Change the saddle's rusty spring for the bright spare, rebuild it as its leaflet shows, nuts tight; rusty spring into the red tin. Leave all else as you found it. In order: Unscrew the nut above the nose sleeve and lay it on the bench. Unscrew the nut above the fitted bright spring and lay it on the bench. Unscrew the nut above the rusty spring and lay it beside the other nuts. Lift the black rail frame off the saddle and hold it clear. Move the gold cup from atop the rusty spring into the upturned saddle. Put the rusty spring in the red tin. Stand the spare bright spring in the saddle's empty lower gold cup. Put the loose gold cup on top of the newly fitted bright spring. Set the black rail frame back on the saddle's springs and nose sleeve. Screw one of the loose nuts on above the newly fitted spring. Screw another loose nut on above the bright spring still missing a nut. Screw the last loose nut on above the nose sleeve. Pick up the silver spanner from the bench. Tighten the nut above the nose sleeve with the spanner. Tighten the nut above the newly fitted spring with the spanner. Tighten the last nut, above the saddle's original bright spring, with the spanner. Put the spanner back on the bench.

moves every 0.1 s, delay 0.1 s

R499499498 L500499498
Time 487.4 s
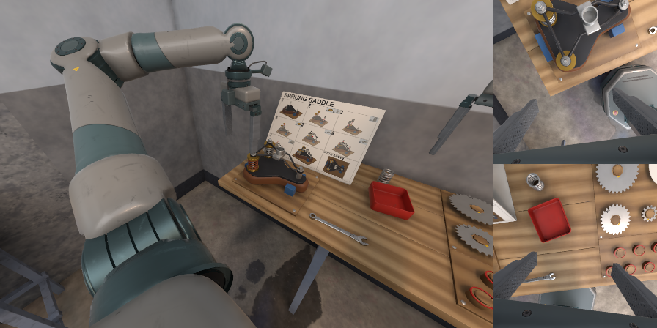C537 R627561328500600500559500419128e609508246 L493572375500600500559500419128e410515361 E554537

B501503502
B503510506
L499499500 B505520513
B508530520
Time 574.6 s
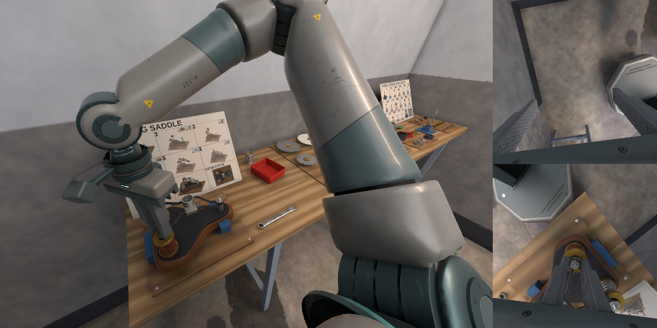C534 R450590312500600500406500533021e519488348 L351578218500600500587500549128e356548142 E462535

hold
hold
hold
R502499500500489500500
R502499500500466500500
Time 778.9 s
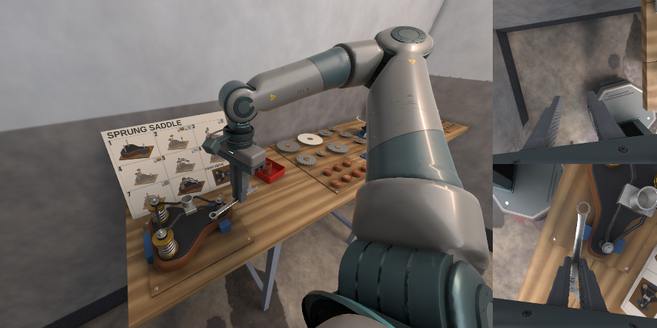C534 R502595342499600499432500573013e582511357 L368578281500600500586500550044e345532202 E462535

R561534519501509499500e565571495
R560537519501509499500e562572488
R556542518501509499500e557572483
R551545516500509499500
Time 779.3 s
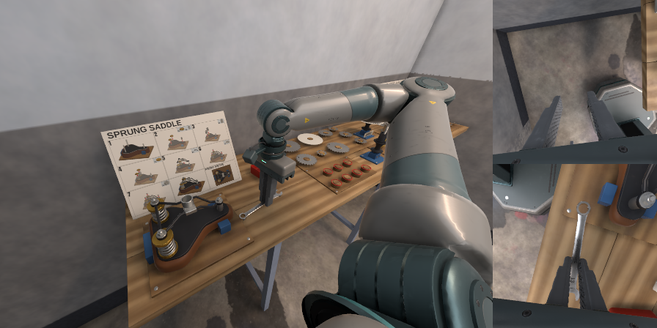C534 R521608348499600499440500580013e604535353 L368578281500600500586500550044e344532202 E462535

R540546512500508499500
R527542508501507499500
R515532504
R506522501
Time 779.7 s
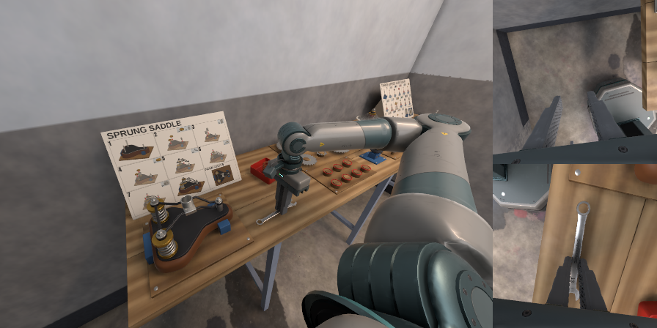C534 R530621351500600500446500584013e614549347 L368578281500600500586500550044e344532202 E462535

R502511500
hold
hold
hold
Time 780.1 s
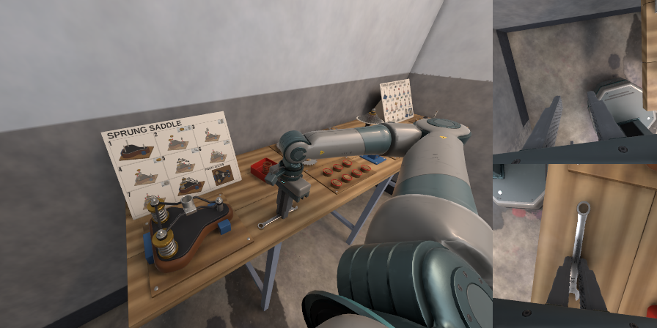C534 R530623351499600500446500584013e615550347 L368578281500600500586500550044e344532202 E462535

hold
hold
R500500499500500500517
hold
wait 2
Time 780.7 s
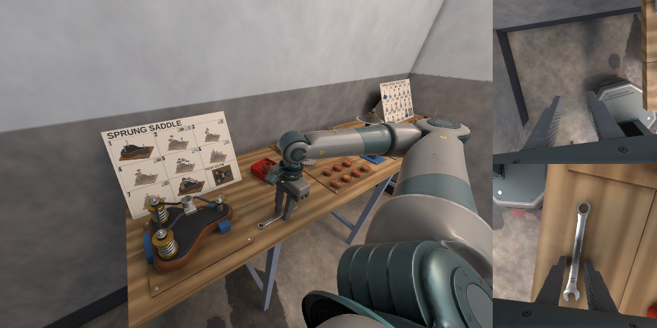C534 R530624351499600500446500584030e615550347 L368578281500600500586500550044e344532202 E462535

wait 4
R499498499
hold
hold
hold
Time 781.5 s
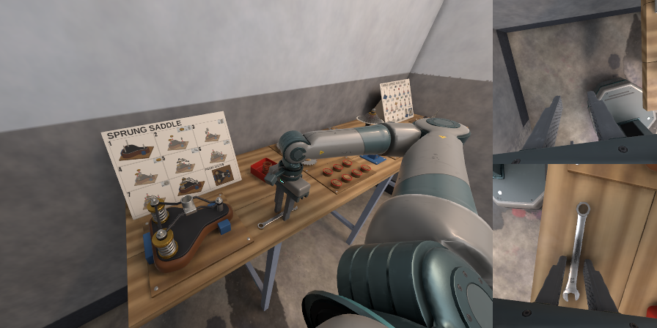C534 R530623351499600500446500584030e615550347 L368578281500600500586500550044e344532202 E462535

R500492499
R501484498
R503468494
R506456488
R511445481
